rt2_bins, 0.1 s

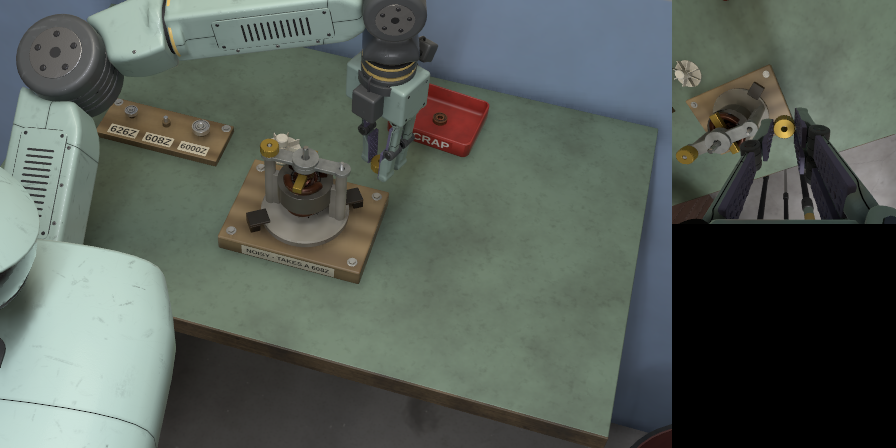R 608 -351 179, 0 0 -100, -56 -83 0, 23. Base. Camera -308 -344 1166, 63 3 -78, 8 -100 3

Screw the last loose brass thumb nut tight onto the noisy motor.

0 129 134 132 129 130 156 255 128 128 128
